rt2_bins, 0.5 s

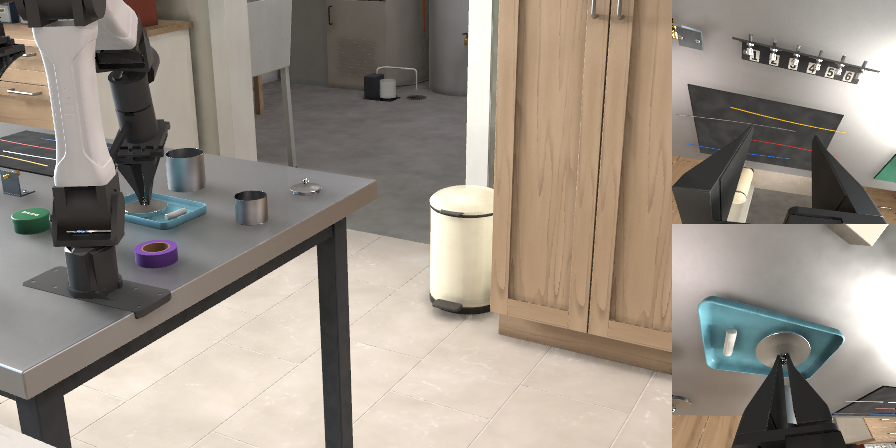R 316 -169 27, 28 13 -95, -42 91 0, 8. L 397 297 141, 6 -2 -100, 6 100 -2, 75. Camera -716 -1100 471, 82 46 -35, 48 -87 -3

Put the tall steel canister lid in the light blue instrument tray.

0 128 128 128 128 127 128 168 128 128 128 128 128 128 0
